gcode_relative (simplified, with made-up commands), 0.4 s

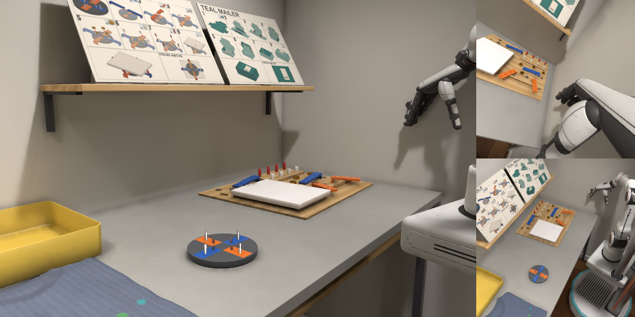R 423 -347 250, 0 0 -100, 100 0 0, 136, tips 21 -15 175, 30 148 177, 6 149 178, -18 150 173, -40 147 146. Base. Camera -263 913 358, 81 -56 -18, -57 -82 0

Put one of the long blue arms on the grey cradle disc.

G91 G1 X-0.3 Y0.4 Z-14.6
M100 (base) 0.2 -0.3 0.0
